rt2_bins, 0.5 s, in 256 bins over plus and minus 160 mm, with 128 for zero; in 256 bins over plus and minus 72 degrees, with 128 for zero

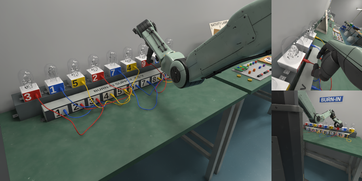R 523 -573 127, 20 -14 -97, -58 -82 0, 11, tips 22 35 129, 23 78 130, 8 53 89, -13 48 80. Base. Camera 218 427 554, 33 -79 -51, -92 -39 0

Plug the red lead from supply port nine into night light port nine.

0 107 141 153 128 128 128 215 128 125 128 127 131 128 128 128 128 128 128 128 128 128 128
